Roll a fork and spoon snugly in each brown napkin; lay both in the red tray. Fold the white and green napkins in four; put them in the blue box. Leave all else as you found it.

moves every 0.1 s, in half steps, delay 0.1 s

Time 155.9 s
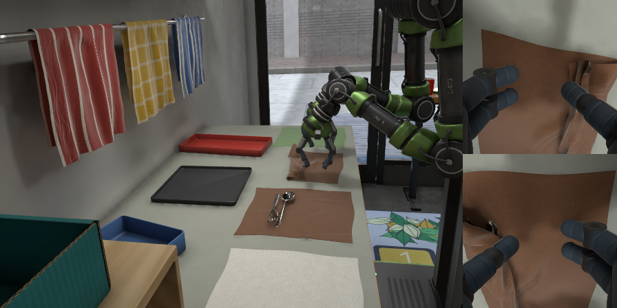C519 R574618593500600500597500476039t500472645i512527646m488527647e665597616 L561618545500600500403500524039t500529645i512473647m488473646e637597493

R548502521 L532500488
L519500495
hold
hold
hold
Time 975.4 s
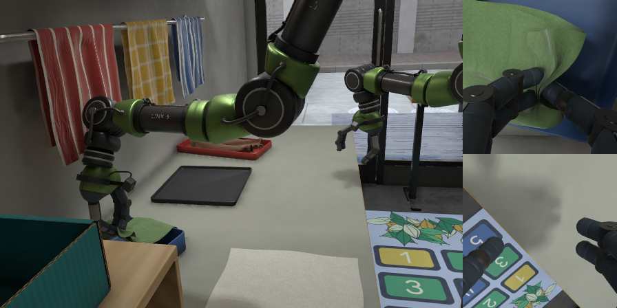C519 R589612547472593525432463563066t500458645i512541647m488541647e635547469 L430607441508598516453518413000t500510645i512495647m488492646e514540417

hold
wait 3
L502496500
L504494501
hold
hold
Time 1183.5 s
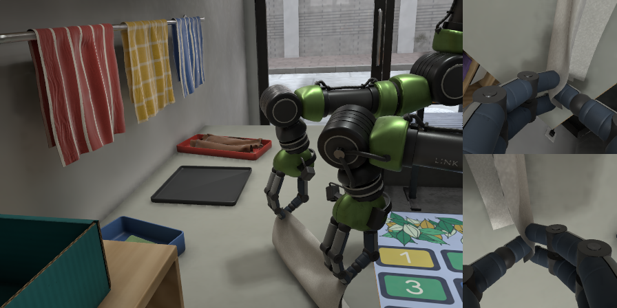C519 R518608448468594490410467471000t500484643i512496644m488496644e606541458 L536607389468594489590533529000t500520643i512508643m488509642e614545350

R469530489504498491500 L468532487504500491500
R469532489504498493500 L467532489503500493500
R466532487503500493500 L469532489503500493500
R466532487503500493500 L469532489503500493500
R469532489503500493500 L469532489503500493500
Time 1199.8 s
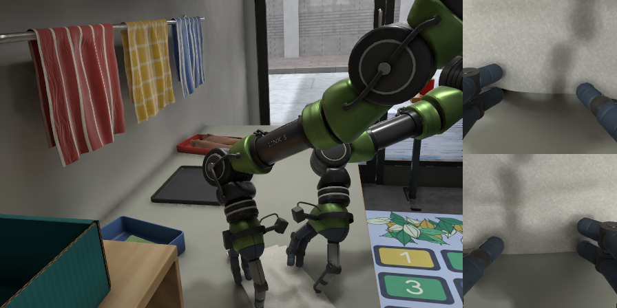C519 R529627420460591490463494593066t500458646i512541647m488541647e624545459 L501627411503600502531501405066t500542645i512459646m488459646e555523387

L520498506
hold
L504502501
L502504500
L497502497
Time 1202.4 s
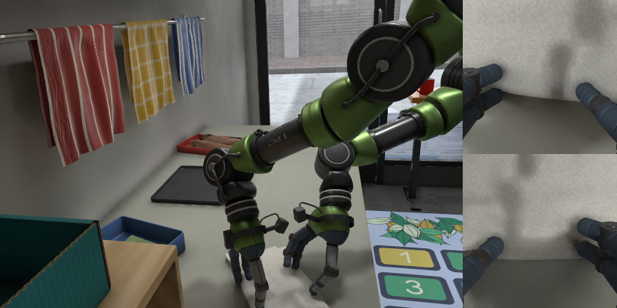C519 R527627418453587487464494593066t500458646i512541647m488541647e625545460 L501627410502600501531501405066t500542646i512459646m488459646e553521388

R491502496496496511500
R489502496496496511500 Lt500500499
R489502496496496511500t500500499
R488502495496496511500
R488502495497498513500
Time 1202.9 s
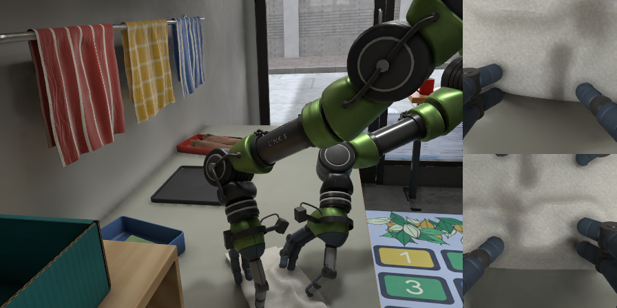C519 R525627418447583484462493592066t500458646i512541647m488541647e625545460 L501628410502600501531501405066t500542645i512459646m488459646e553521388

R488502495496498511500
R493496496m500500499
R495488497499498502500 Lt500501501
R498482499
R502480500501498498500m500501500 Lm500500501
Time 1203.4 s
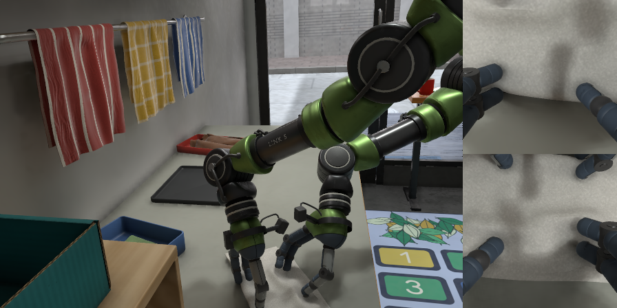C519 R523626417443580483461492592066t500458645i512541647m488541646e625545460 L501628410502600502531501405066t500542645i512459646m488459646e554522388

R511486502502500491500t500500501m500500501
R517492504505500485500
R520496506506502482500
R522498507508502480500 Lm500500499
R524498507508502480500
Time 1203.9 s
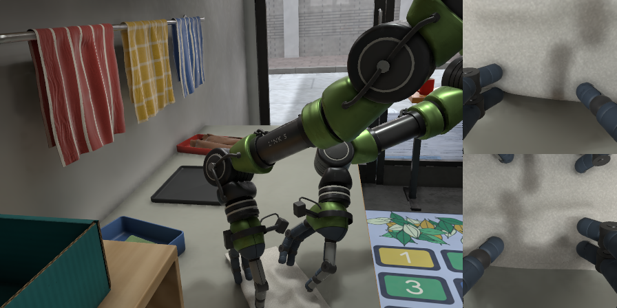C519 R526624418450585485461493592066t500458646i512541647m488541647e626545460 L501627411502600502531501405066t500542646i512459646m488459647e554522388

R522500507508502480500
R515504505505502485500
R509508502504502491500
R504510499
R502510500501500498500
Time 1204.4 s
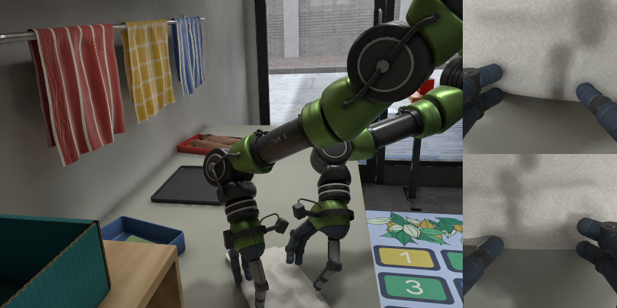C519 R529625419459591489462494592066t500458646i512541647m488541647e625545460 L501627411502600501531501405066t500542646i512459646m488459646e553521388

R502508500501500498500
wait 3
Lt500500501
Lt500500501
R500500498 Lt500500501
R498502499500498500500 Lt500500499
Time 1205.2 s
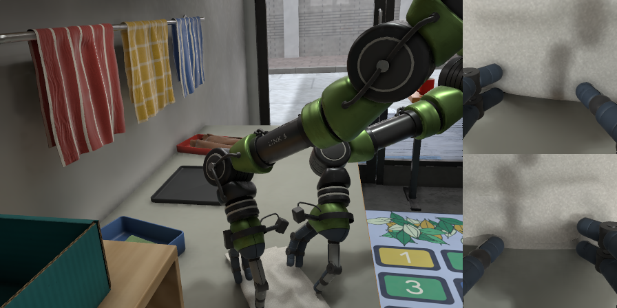C519 R529626419460591489461494592066t500458646i512541647m488541647e624545459 L501627410502600501531501405066t500542646i512459646m488459646e553521388

R498504499500496500500 Lt500500499
R498506499498494500500
R500506498
R500506498500498500500
Lm500500501
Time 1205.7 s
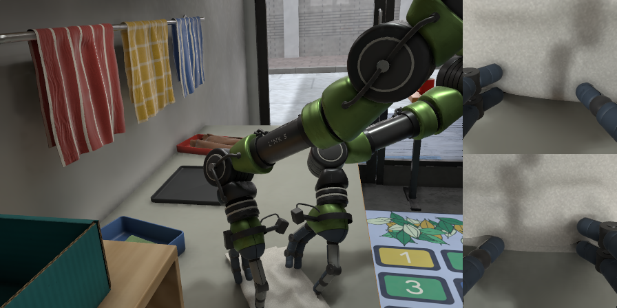C519 R529627419461591487459495591066t500458646i512541647m488541647e623545459 L501627410502600501531501405066t500542645i512459646m488459646e553521388

Rt500499500
Rt500505500i500495500m500495500 Lt500495500i500505500m500505500
Lm500505500
Ri500495500
Rt500505500i500495500 Lt500495500i500505500m500505500
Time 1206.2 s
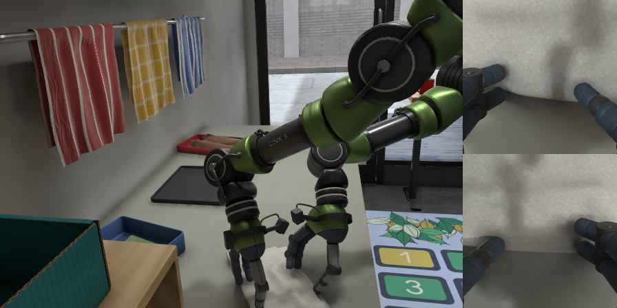C519 R529627419461591488459495591063t500459646i512537647m488541647e622545459 L501627410502600501531501405060t500540645i512462646m488463646e553521388

Rt500505500i500495500 Lt500495500i500505500m500505500
Ri500495500m500499500 Lm500505500
Rt500505500i500495500 Lt500495500i500505500m500505500
Ri500495500 Lt500495500i500505500m500505500
Ri500495500 Lm500505500
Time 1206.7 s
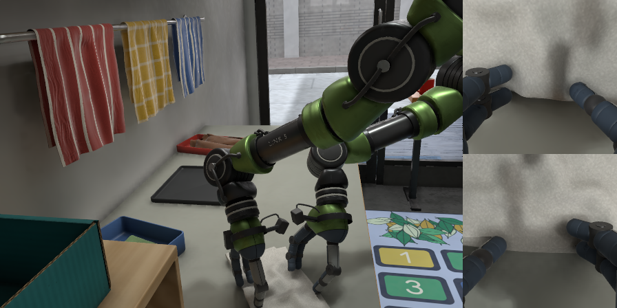C519 R529627418461591487459495591059t500461646i512531647m488541647e622545459 L501627410502600501531501405050t500535645i512468646m488468647e553521388

Rt500500499i500495500m500499500 Lt500495500i500505500m500505500
Ri500495500 Li500505500m500505500
Ri500495500 Lt500495500m500505500
Ri500495500 Li500504500m500505500
Rt500500501i500495500m500500501 Lt500495500i500505500m500505500
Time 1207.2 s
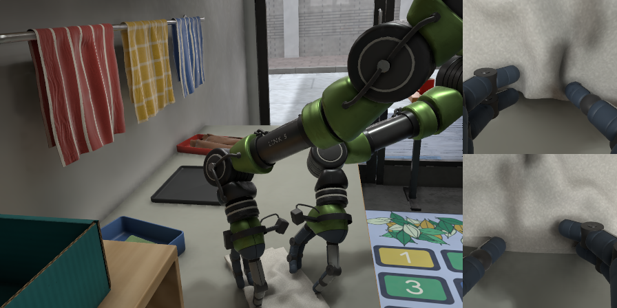C519 R529627419461591488459494591055t500460645i512524647m488540646e622545459 L501627410502600501531501405040t500531645i512474646m488474647e553521388

Ri500495500 Lt500495500m500505500
Ri500495500 Li500505500m500505500
Ri500495500 Lt500495500i500505500m500505500
Ri500495500 Lt500495500m500505500
Ri500495500 Li500505500m500505500
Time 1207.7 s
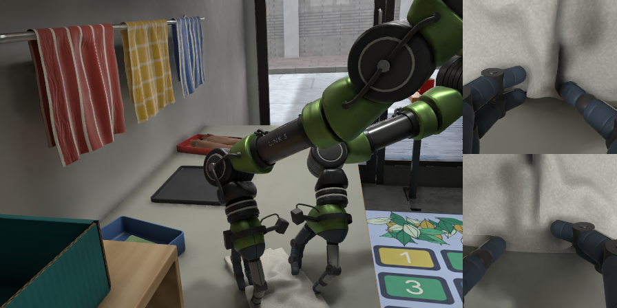C519 R529627419461591488459495591052t500460646i512517647m488540647e622545459 L501627410502600501531501405029t500527645i512480646m488481647e553521388

Ri500495500 Lt500495500i500505500m500505500
Ri500495500 Lt500495500i500505500m500505500
Ri500495500 Lt500495500i500505500m500505500
Ri500495500 Lt500495500i500505500m500505500
Ri500495500 Lt500495500i500505500m500506500
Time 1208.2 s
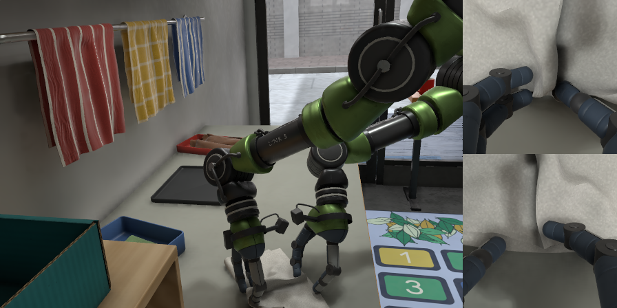C519 R529627419461591488459495591049t500460646i512511647m488540647e622545459 L501627410502600501531501405019t500523646i512485647m488487647e553521388

Ri500495500 Lt500495500i500505500m500506500
Ri500494500 Lt500495500i500505500m500506500
Ri500494500 Lt500495500i500506500m500506500
Ri500494500 Lt500494500i500506500m500506500
Rt500509499i500495497m500493499 Lt500494499i500506499m500507499
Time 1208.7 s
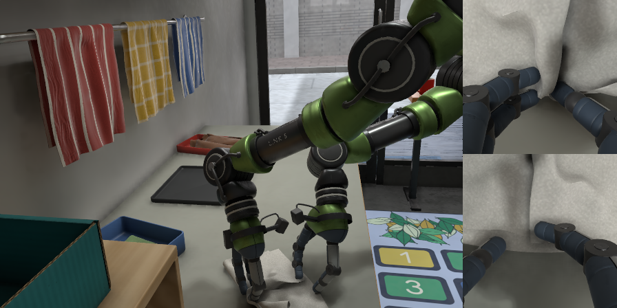C519 R529627419461591488459495591045t500460646i512503647m488540647e622545459 L501627410502600502531501405007t500517646i512492647m488494648e553521388

Rt500518497i500490494m500486498 Lt500494499i500506499
Rt500525494i500487491m500481497 Lt500494500i500505500m500503499
R502504500t500521494i500487493m500480497 Lt500495500i500504500
Rt500515495i500490496m500481497 Lt500494498i500504498m500506498
Rt500509498i500495499m500485498 Lt500486493i500512494m500513494
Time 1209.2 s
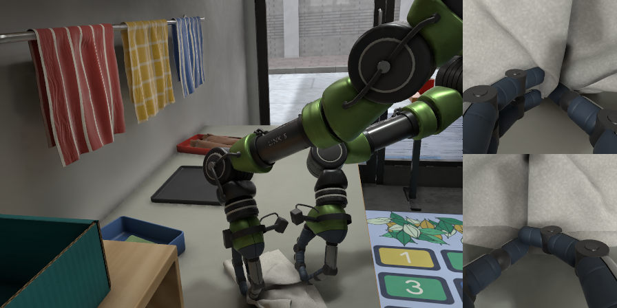C519 R528627419461591488459494591009t500482641i512490640m488526644e622545459 L501627411502600502531501405000t500513647i512496648m488496648e554522388

Rt500509498m500489498 Lt500479489i500518491m500519491
Rt500509498m500492499 Lt500477488i500518490m500520489
R502500500t500509497i500494497m500494499 L502498500m500520490
Rt500509497m500495500
Rt500509497
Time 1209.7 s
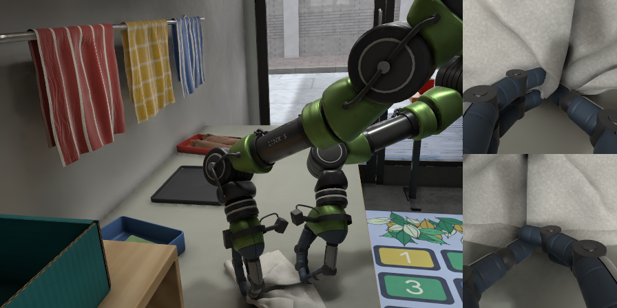C519 R529628419461591488459494591000t500486641i512491642m488513642e622545459 L501627411502600502531501405000t500513646i512498647m488497647e554522388

Rt500509497m500497500
Rt500509496m500497499
Rt500510496m500497499
Rm500497499
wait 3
R500498500 Li500517491
Rt500496504i500508504m500505505
hold
Rt500498503m500504504
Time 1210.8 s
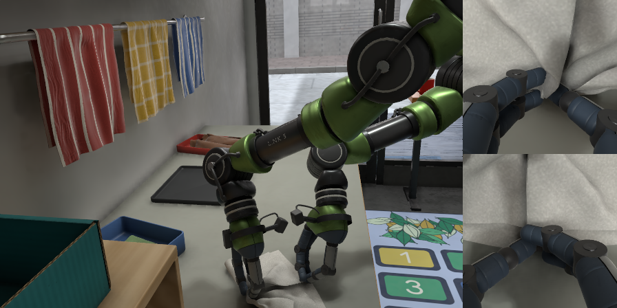C519 R529628419461591488459494591000t500487642i512493643m488509642e622545459 L501627411502600502531501405000t500513646i512498647m488497647e554522388

Rt500502502m500501503
Rt500504501m500500503
Rt500504500m500500502
R500500498t500497500i500515500m500508502
R497494497i500515500m500510502
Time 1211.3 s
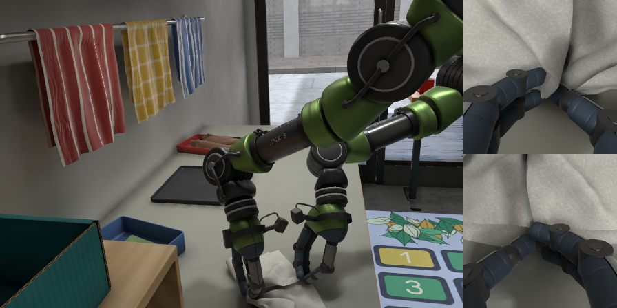C519 R529627419461591488459494591000t500487646i512500646m488508645e622545459 L501627411502600502531501405000t500513646i512498647m488497647e553521388

R495486495499500502500i500514500m500511502
R493480496t500490500i500516501m500519502
R495480497499500502500t500483500i500520500m500519500
R498486499499500502500t500476500i500525500m500522500
R500494498499500502500t500480500i500520500m500516499
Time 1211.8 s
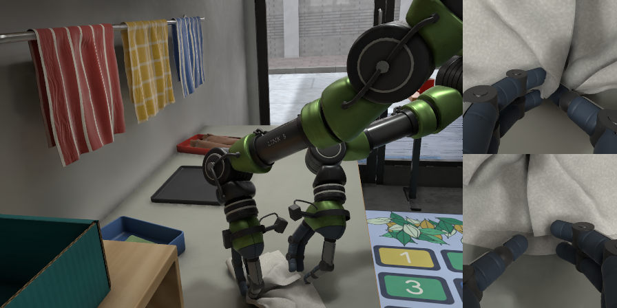C519 R527624418460591487459494591029t500477646i512521647m488525647e622545459 L500627411502600502531501405000t500513646i512498647m488497647e554522388

hold
hold
R500498500500500502500
hold
R500498500499500502500
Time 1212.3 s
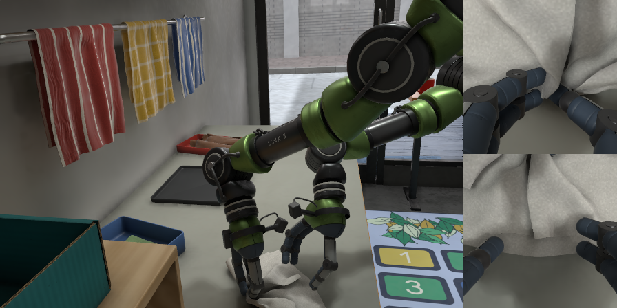C519 R527624418459590487459494591066t500458646i512541647m488541647e623545459 L500627411502600502531501405000t500513646i512498647m488497647e554522388

R500500498499500502500
hold
hold
R500500498500500502500
hold
R500500498499500502500
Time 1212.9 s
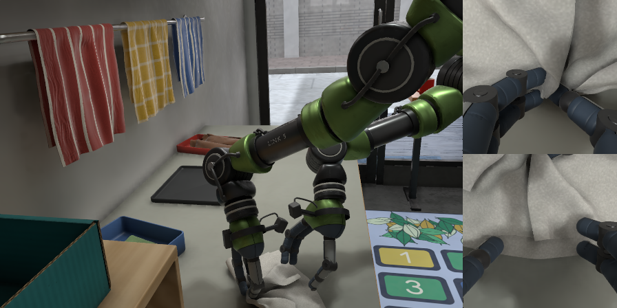C519 R526624418457589487459494591066t500458646i512541647m488541647e623545459 L500627411502600502531501405000t500513646i512498647m488497647e554522388

R500502500499500502500
R500506500
R502510500
R502514500
R502512500
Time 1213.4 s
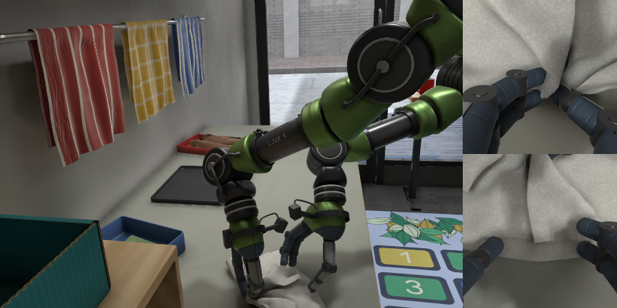C519 R526625418456589486459494591066t500458646i512541647m488541647e623545459 L500627411502600502531501405000t500513646i512498647m488497647e554522388

hold
hold
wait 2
R502502500
R502504500
R502506500
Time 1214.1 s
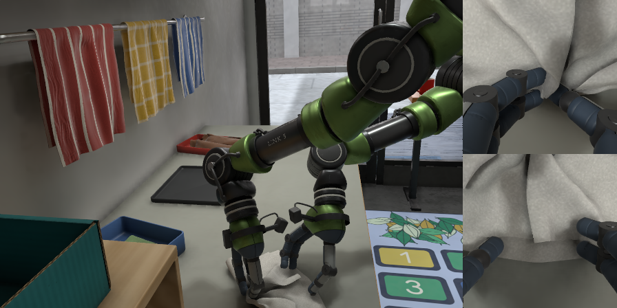C519 R526626418456589486459494591066t500458646i512541647m488541647e622545459 L501627411502600502531501405000t500513646i512498647m488497647e554522388

R500506500
hold
hold
R501506498
Rt500504500i500496500m500496501
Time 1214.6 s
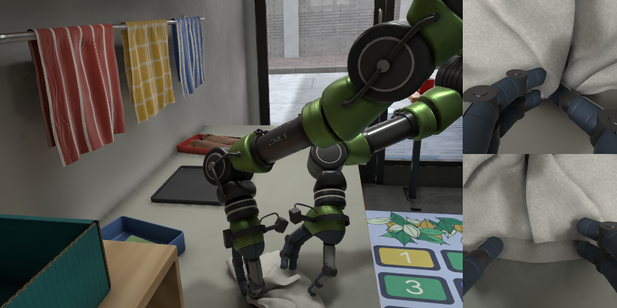C519 R526627418456589486459495591066t500458646i512541647m488541646e622545459 L501627411502600502531501405000t500513646i512498647m488497647e553521388

Rt500512500i500488500m500488501
hold
Ri500495500m500488500
Ri500496500
Rt500508498i500493498m500492499
Rt500516496i500486497m500486498
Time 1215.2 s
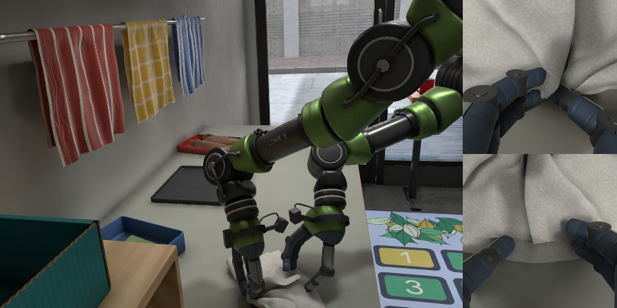C519 R526627418456589487460493591050t500468646i512531647m488539647e622545459 L501627411502600502531501405000t500513646i512498647m488497647e553521388

Rt500520493i500483495m500481496
R503506497t500514495i500488497m500482497
Rt500489503i500509502m500492501
Rm500497502
Rm500499503
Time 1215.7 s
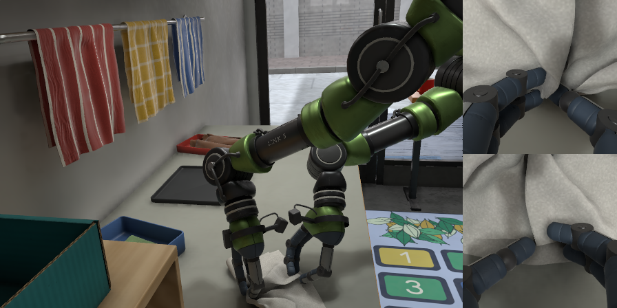C519 R526627418456589487459493591019t500486641i512516643m488528644e622545459 L501627411502600502531501405000t500513646i512498647m488497647e553521388

hold
R500500500500500500500m500500502
Rt500499500
hold
hold
